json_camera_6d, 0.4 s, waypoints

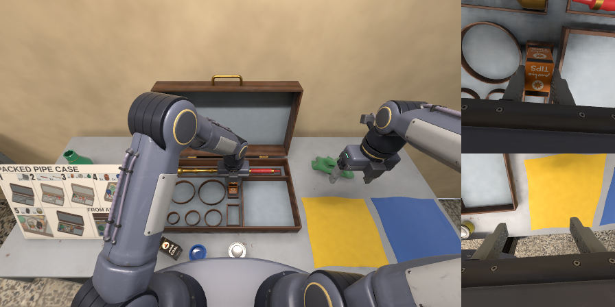R 333 70 579, 0 62 79, 100 0 0, 87. L 9 114 820, 0 62 79, 100 0 0, 33. Base. Head 0 52. Camera 800, 0 -62 -78
{"right": {"position": [0.333, 0.070, 0.579], "rotation": [-0.001, -0.786, 0.619, 1.000, 0.001, 0.003], "gripper": 0.087}, "left": {"position": [0.009, 0.114, 0.820], "rotation": [-0.002, -0.787, 0.617, 1.000, -0.001, 0.002], "gripper": 0.033}, "base": [0.000, 0.000, 0.000], "head": [0.000, 0.901]}

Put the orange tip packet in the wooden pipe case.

{"right": {"position": [0.333, 0.070, 0.579], "rotation": [-0.013, -0.784, 0.620, 1.000, -0.012, 0.006], "gripper": 0.087}, "left": {"position": [0.011, 0.121, 0.828], "rotation": [-0.002, -0.787, 0.617, 1.000, -0.001, 0.003], "gripper": 0.031}, "base": [0.000, 0.000, 0.000], "head": [0.000, 0.907]}
